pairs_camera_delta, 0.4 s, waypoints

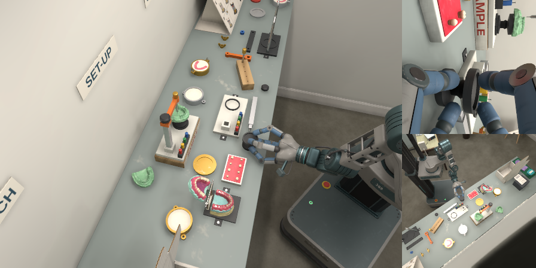R 199 27 1089, -83 -25 50, 21 -97 -14, 39, tips 0 -29 158, 28 0 157, 0 29 157, -28 0 157. Base. Camera 947, 0 -58 -82

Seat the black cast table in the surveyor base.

position x=+21 y=+8 z=-10 grip=-1 thumb thumb_x=+0 thumb_y=+1 thumb_z=-1 index index_x=+1 index_y=+0 index_z=+0 middle middle_x=+0 middle_y=+0 middle_z=+0 ring ring_x=-1 ring_y=+0 ring_z=+0 | base forward=-1 left=+0 turn_left=+0.0
